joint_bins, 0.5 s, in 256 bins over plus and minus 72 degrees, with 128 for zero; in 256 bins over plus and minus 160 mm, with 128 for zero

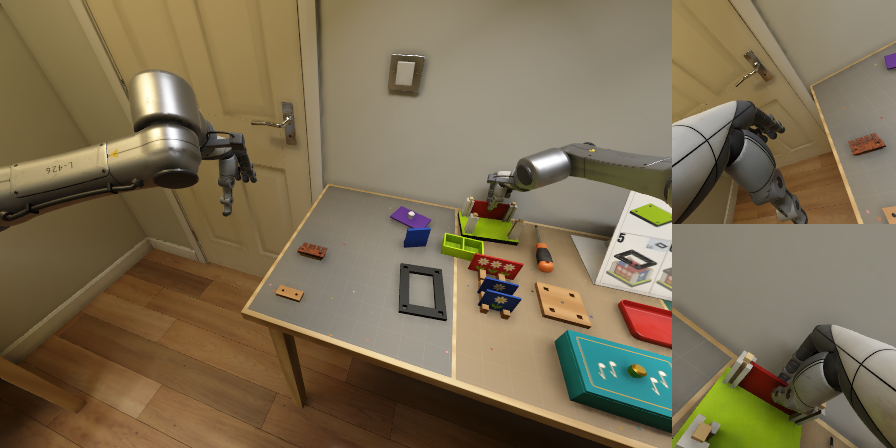R joints 80 59 -99 51 -88 31 -152, 834 -420 68, 10 -2 -100, 98 -18 10, 0, tips 17 40 134, 18 61 136, 7 48 74, -11 45 66. L joints 62 70 -47 131 60 -88 72, 604 241 238, 0 0 -100, -100 0 0, 104, tips 9 10 133, 25 -112 135, 7 -113 135, -11 -113 131. Torso joints 659. Camera 141 5 566, 75 5 -66, 7 -100 0

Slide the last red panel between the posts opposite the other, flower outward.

128 128 128 128 128 128 128 19 127 124 128 127 133 128 128 128 130 128 127 132 128 128 128 128 128 128 128 255 128 128 128 128 128 128 128 128 128 128 128 128 128
